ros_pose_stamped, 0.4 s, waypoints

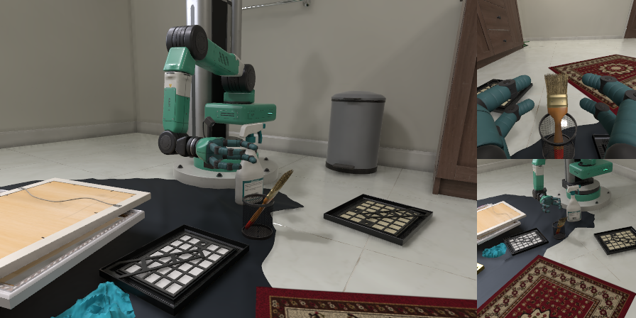R 383 -447 206, 100 3 -4, 3 -100 0, 63, tips 18 -39 140, 18 40 141, -18 39 141, -18 -39 141. Camera 772 -1086 367, -53 82 -22, 84 55 2
pose: {position: {x: 0.3835, y: -0.4466, z: 0.2063}, orientation: {x: -0.722, y: -0.011, z: -0.692, w: 0.011}}
gripper: {position: 0.0626}
thumb: {thumb_x: 0.0184, thumb_y: -0.0390, thumb_z: 0.1403}
index: {index_x: 0.0184, index_y: 0.0397, index_z: 0.1407}
middle: {middle_x: -0.0184, middle_y: 0.0394, middle_z: 0.1407}
ring: {ring_x: -0.0184, ring_y: -0.0391, ring_z: 0.1406}

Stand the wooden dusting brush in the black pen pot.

pose: {position: {x: 0.3722, y: -0.4469, z: 0.2227}, orientation: {x: -0.721, y: -0.012, z: -0.693, w: 0.013}}
gripper: {position: 0.0629}
thumb: {thumb_x: 0.0183, thumb_y: -0.0392, thumb_z: 0.1401}
index: {index_x: 0.0184, index_y: 0.0396, index_z: 0.1408}
middle: {middle_x: -0.0184, middle_y: 0.0397, middle_z: 0.1408}
ring: {ring_x: -0.0184, ring_y: -0.0389, ring_z: 0.1406}
